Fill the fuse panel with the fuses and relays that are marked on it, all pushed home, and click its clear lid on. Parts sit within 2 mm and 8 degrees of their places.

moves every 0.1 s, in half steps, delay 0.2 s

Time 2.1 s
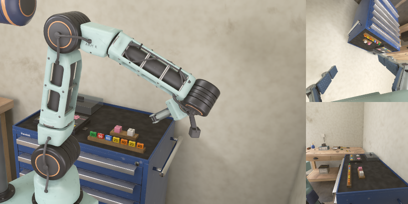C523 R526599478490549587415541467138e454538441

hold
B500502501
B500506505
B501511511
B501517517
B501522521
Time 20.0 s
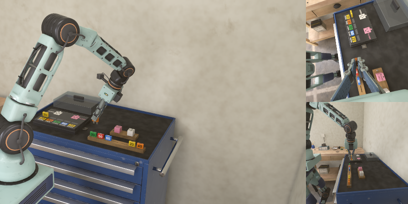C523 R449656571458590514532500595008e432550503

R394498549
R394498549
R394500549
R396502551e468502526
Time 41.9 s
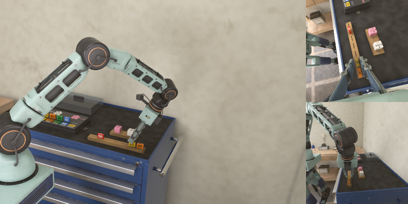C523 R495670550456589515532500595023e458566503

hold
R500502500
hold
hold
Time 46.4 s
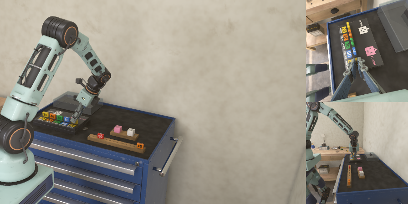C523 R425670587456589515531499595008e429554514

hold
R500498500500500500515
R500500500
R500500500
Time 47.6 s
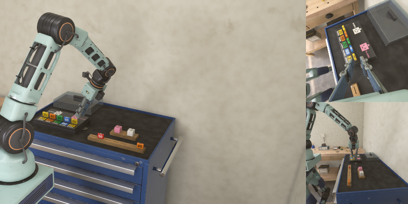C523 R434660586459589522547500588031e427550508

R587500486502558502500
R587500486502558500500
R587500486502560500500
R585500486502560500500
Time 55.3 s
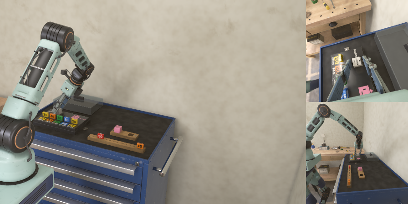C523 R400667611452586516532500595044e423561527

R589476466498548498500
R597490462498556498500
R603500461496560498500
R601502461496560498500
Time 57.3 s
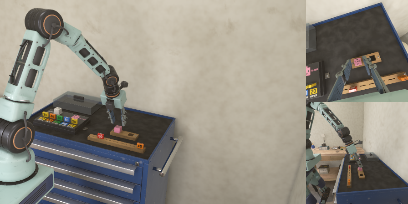C523 R476665580513590541595500469044e419546504

R502532500
R500534500
R500528500
R500516498
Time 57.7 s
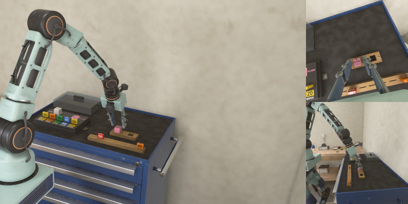C523 R476669581513590540595500469044e421547505

R500506500
R500502500
hold
R500500500500500500460
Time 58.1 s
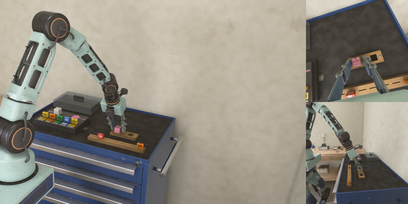C523 R476673580513590541595500469044e423548507

R500500500500500500460
R500500500500500500460
R500500500500500500464
hold
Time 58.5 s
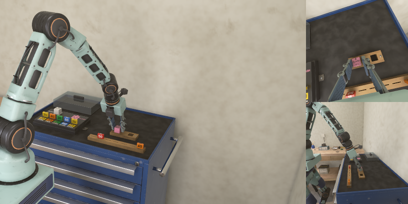C523 R476673581513590541595500469030e423548507

hold
hold
hold
R500496500
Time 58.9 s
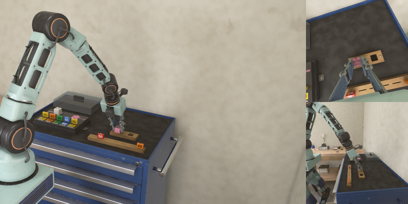C523 R476673581513590541595500469027e423548507

R500480500
R496458502
R481438507
R465430514
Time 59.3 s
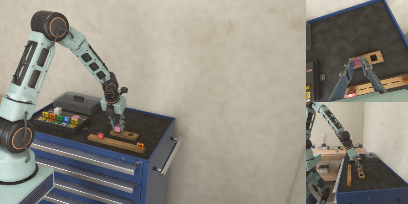C523 R476670581513590541595500469027e423548506

R440446524
R418470532
R405488538
R403496540
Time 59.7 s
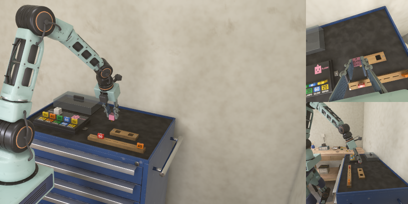C523 R466658584513590541595500469027e413544501

R401500537
R403500538
R401500537502500502500
R405504538
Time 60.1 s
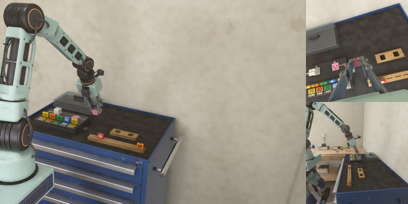C523 R445657593514590540595499469027e405542501

R411516534
R422528529
R451534519
R477532510
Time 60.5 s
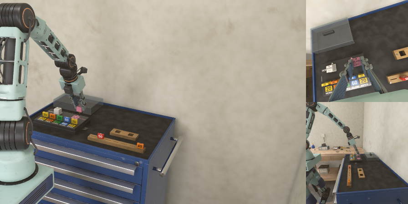C523 R426659600514590541595500469027e397543504

R494520502
R500506500
hold
hold
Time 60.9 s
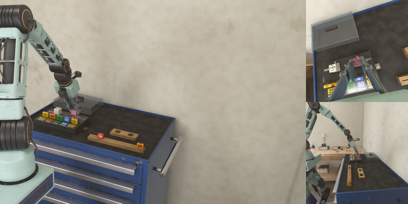C523 R421665603513590541595500469027e394546509

R502504500
R504510500
R504512500
R500514500
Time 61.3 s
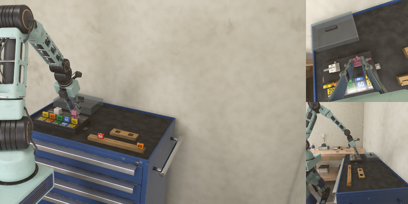C523 R421665603513590541595500469027e394546509

R500522500
R500536500
R500550500
R500562500496500500500
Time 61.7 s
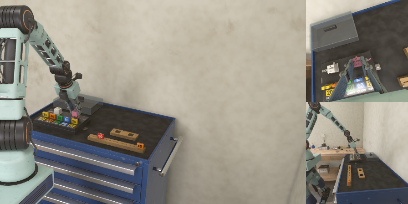C523 R422667603513590542595501469027e395546510

R500562500
R500558500
R500540498
R500520498
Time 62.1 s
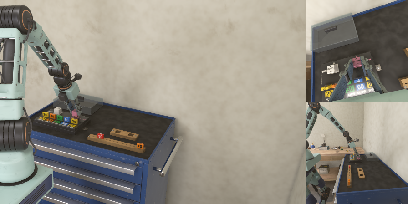C523 R422667603515588545595500469027e394546511

R498516498
hold
hold
R498506496
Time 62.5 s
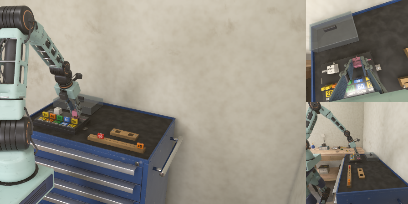C523 R422667603514590542595500468027e395546510

R498496496
R500490498
R500486500
R500490500
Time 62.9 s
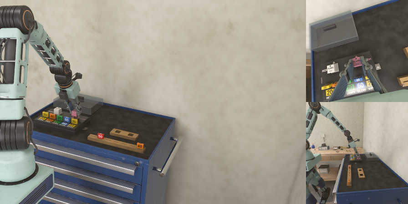C523 R421666603513590541595500469027e394546510

hold
hold
hold
R498506500502500500500
R498510500506502498500
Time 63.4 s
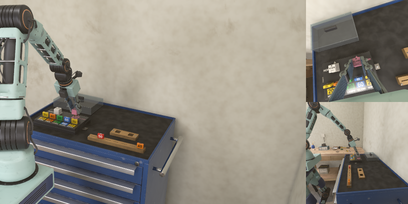C523 R421665603514590541595500469027e394546509

R498510500
R500506498
R500506500
R500510500
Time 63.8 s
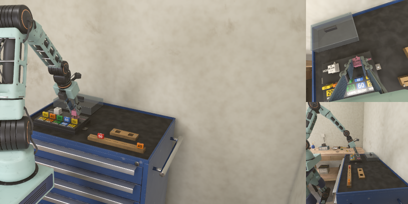C523 R421666603515589543595500468027e394546509

R500522500
R502532498
R500542498
R500548498
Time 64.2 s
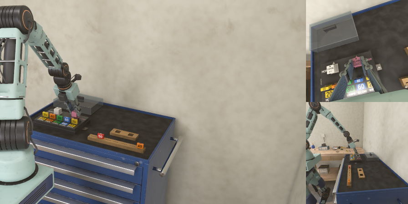C523 R421668603514589544595500468027e394546510

R500548500
R500536500
R500518500
R500500498
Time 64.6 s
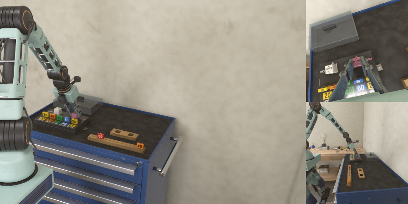C523 R421670603515588546595500468027e394547512

R500496498
hold
hold
R500496498496500502517
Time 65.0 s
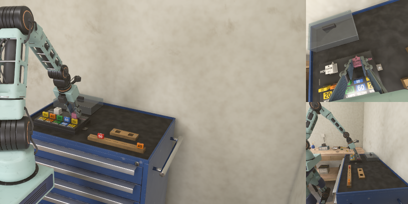C523 R421670603515588545595500468027e394547511

R500498498
hold
R500494502
R500478504
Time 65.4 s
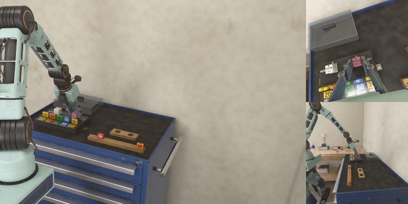C523 R421669602514589544595500468039e394547511

R499458510
R496448536e486500497
R492452566500500500536
R486472591498500500500
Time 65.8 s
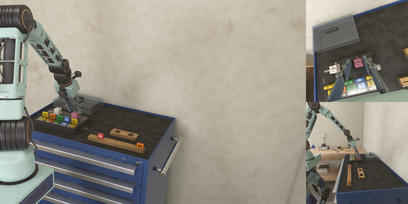C523 R421663604514589543595500468044e394546508

R487490605498500500500
R486500611
R488500611500500500500
R487500609
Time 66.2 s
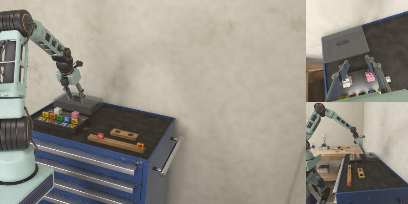C523 R419657625514590541595500468068e391551518

R487500603500500500500
R491502580
R494500552502498500500
R498498524
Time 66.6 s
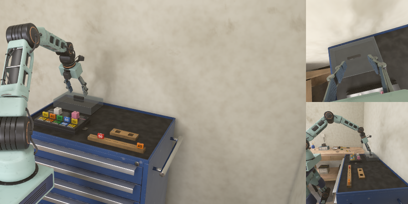C523 R416658647514591540595499468080e390565536

hold
hold
hold
R500510502
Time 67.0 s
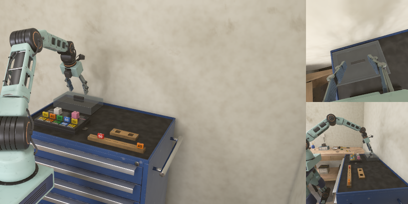C523 R416658652514590540595500468080e390571540

R500520502
R502530500
R502532500
R502526500
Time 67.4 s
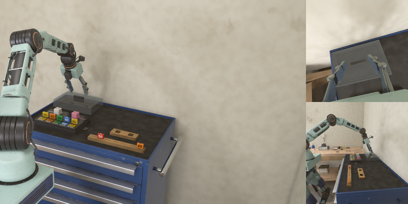C523 R416661652514590541595500468080e390571541

R500516500
R500508500
R500502500500502500500
hold
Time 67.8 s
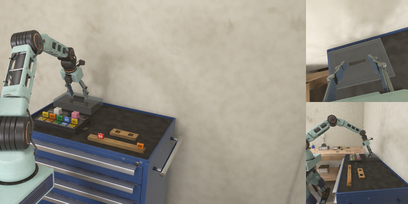C523 R416665652514590541595500468080e390573542

R500500500500500500460
R500500500500500500460
R500500500500500500460
R500500500500500500460
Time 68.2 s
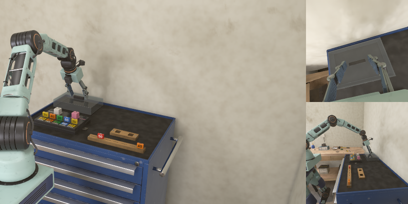C523 R416666652514590541595500468076e390573542

R500500500500500500460
R500500500500500500490
R500500500500500500490
R500500500500500500490
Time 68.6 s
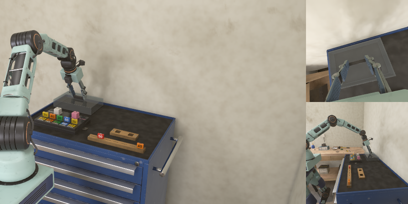C523 R416665652514590541595500468059e390573542

R500496500
R500478498
R500452494
R496430476
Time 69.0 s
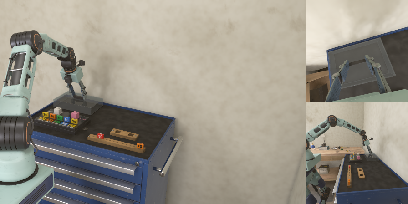C523 R416665652514590540595500468059e390573542

R491424453
R487442423
R485468401
R483490393
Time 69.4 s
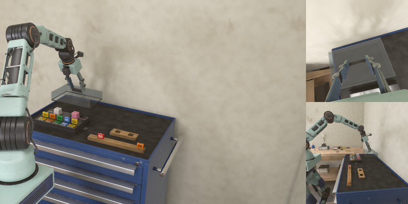C523 R415651645514590541595500468059e390565535

R481498390
R482500388
R481502390
R483512395
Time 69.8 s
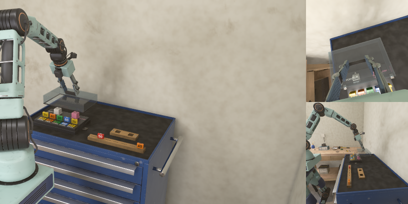C523 R411649622514590542595500468059e388550516

R484522405
R490530437
R494532472
R497522492
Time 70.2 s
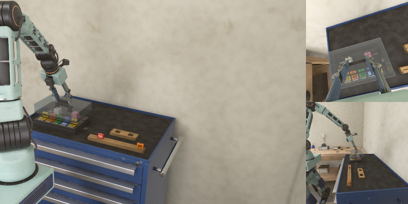C523 R407652600514590542595500468059e390542499

hold
hold
hold
R500506502
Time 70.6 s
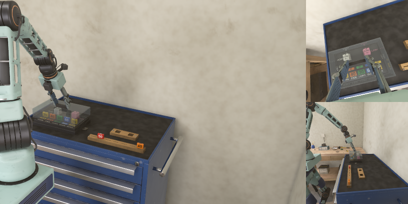C523 R407656598514590541595500468059e389542498

R502512500
R502514500
R500514500
R500520500
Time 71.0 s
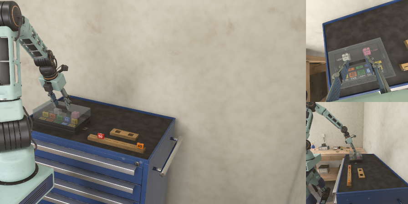C523 R407658598514590541595500468059e389542499

R500528500
R500532500
R500536498
R500538498
